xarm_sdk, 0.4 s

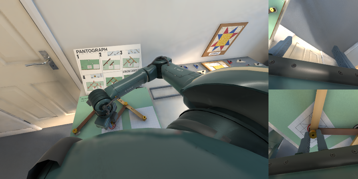R 315 -52 55, 0 0 -100, 64 -77 0, 18. L 415 379 329, 0 0 -100, 0 100 0, 110. Base. Head -35 49. Camera 94 -44 530, 54 -37 -75, -57 -82 0
right.set_servo_cartesian([315.5, -51.7, 55.0, 179.9, -0.2, 39.9])
right.set_gripper_position(143)
left.set_servo_cartesian([415.0, 378.9, 329.5, 179.9, 0.2, -179.9])
left.set_gripper_position(850)
base.move(0.0, 0.0, 0.0)
head.move(-34.6, 48.8)

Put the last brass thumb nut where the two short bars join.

right.set_servo_cartesian([315.5, -50.3, 55.0, 180.1, 0.0, -12.4])
right.set_gripper_position(0)
base.move(-0.1, 0.1, 0.0)
